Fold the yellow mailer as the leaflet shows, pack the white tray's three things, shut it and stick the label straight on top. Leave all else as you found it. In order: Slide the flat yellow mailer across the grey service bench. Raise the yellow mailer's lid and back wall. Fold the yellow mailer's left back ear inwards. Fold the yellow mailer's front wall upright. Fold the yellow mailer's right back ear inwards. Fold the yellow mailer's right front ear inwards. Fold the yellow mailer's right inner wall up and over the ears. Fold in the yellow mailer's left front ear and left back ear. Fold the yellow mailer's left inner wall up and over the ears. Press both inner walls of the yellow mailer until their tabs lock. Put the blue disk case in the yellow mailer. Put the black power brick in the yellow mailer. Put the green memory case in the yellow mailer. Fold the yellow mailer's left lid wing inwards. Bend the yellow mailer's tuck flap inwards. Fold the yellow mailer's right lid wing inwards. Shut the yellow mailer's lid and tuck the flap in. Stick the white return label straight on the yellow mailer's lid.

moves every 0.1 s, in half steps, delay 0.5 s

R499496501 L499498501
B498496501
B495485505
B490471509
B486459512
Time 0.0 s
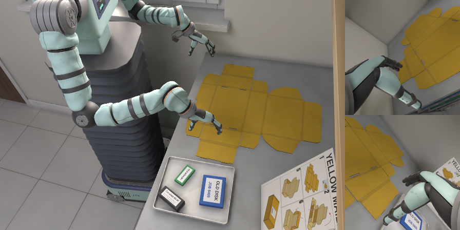C549 R509705405500600500599500485080t513490603i518589604m503590605e414672403 L514702507500600500401500515081t513510603i518411604m503411605e444676566

B483451515
B482447516
B482448516
B484455514
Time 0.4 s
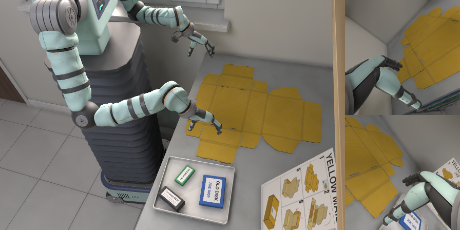C549 R508705403499600499599501486080t513490603i518589604m503590605e412672397 L512703505499600499401500514081t513510603i518411604m503411605e439676560

B488465511
B493478507
B497491503
L505500510
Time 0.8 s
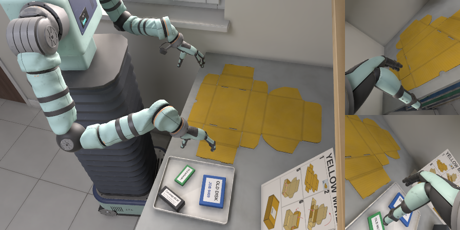C549 R500705383500600501600500491080t513490603i518589604m503590605e406672376 L498702485500600501400500509081t513510603i518411604m503411605e425676540

hold
hold
hold
hold
